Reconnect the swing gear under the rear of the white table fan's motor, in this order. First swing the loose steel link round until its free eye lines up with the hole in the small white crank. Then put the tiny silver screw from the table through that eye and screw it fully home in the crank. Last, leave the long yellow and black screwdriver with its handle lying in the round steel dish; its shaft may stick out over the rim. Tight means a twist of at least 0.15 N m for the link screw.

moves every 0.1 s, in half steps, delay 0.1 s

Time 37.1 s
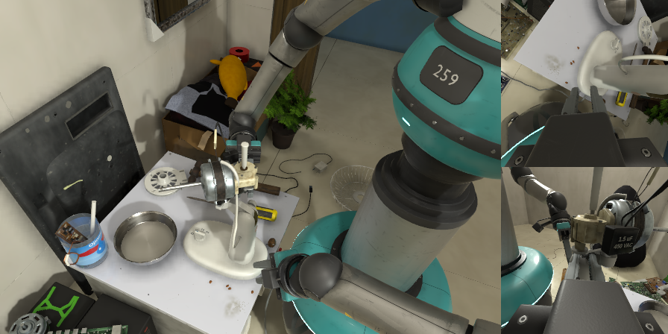C545 R499636368498507400400500502015e530572434 L508664340467582547479445581020e577590273

R496502501501568499500
R499500501500570497500
R499500501499570499500
R499500501500568500500
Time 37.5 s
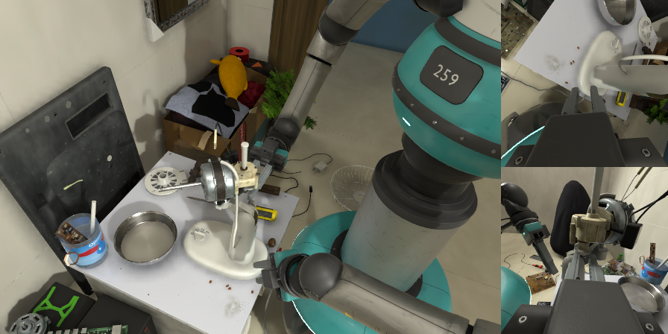C545 R498636368450507414413500550015e550571438 L508664340467582547479445581020e577590273

R499500501500566500500
R496500501500554500500
R494500500500540500500
R497500500500522500500
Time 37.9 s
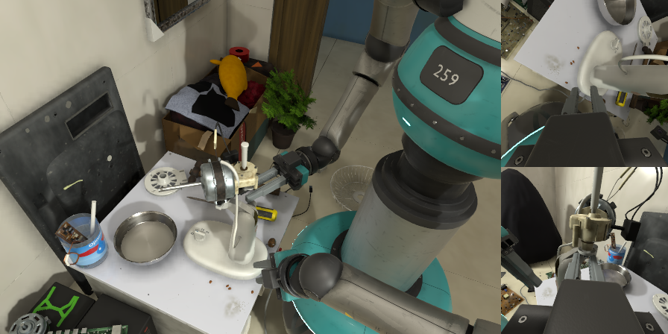C545 R498636368416507446446500584015e574576427 L508664340467582547479445581020e577590273

hold
hold
R501500501
R503500503500500500485
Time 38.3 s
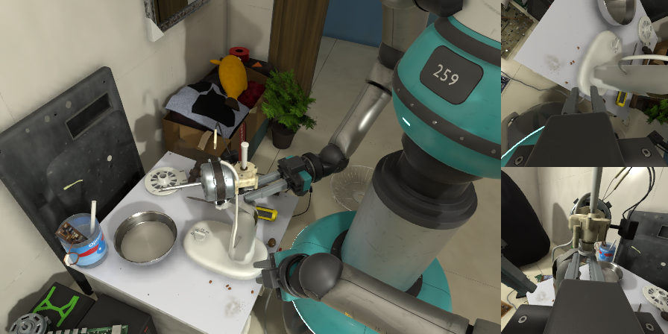C545 R497636368411507454454500589015e579577422 L508664340467582547479445581020e577590273

hold
hold
hold
R501498499500496500500
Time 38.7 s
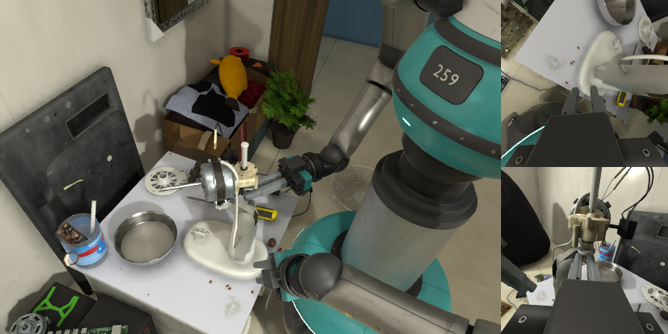C545 R498636369411507454454500589008e579577422 L508664340467582547479445581020e577590273

R501498499500484500500
R501498499500470500500
R501498499499462501500
R501498499499460501500
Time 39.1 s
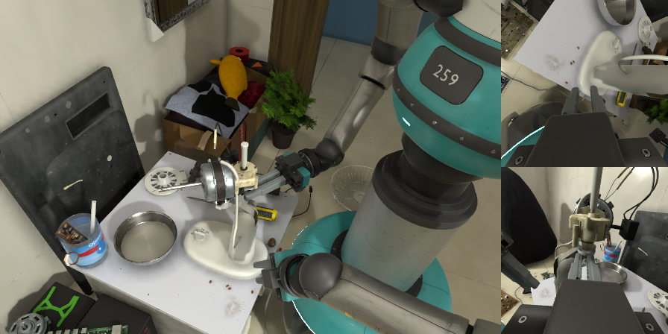C545 R498636369417507444444500583008e574575428 L508664340467582547479445581020e577590273

R501498501500462500500
R501498501500462500500
R501498499500462500500
R501498499500464503500
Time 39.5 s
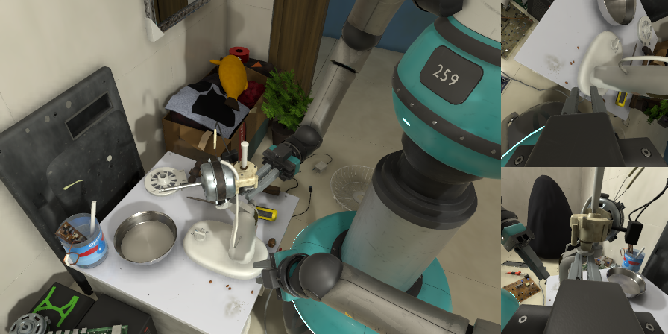C545 R498636368437507422422501563008e558572437 L508664340467582547479445581020e577590273

R500498500500464503500
R500498500500462500500
R500498500500462500500
R499498499499464501500
